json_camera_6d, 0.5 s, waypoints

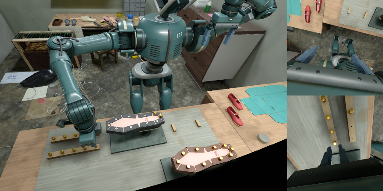R -209 191 574, -6 68 73, -22 -73 65, 22. L 337 -252 646, -7 68 73, -97 12 -20, 110. Base. Camera 1541, 7 -68 -73
{"right": {"position": [-0.209, 0.191, 0.574], "rotation": [-0.973, 0.120, -0.196, -0.221, -0.726, 0.652], "gripper": 0.022}, "left": {"position": [0.337, -0.252, 0.646], "rotation": [0.218, 0.728, -0.650, -0.973, 0.115, -0.198], "gripper": 0.110}, "base": [0.000, 0.000, 0.000]}

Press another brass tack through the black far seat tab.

{"right": {"position": [-0.214, 0.200, 0.582], "rotation": [-0.973, 0.118, -0.196, -0.220, -0.723, 0.655], "gripper": 0.022}, "left": {"position": [0.337, -0.252, 0.646], "rotation": [0.218, 0.728, -0.650, -0.973, 0.115, -0.198], "gripper": 0.110}, "base": [0.000, 0.000, 0.000]}
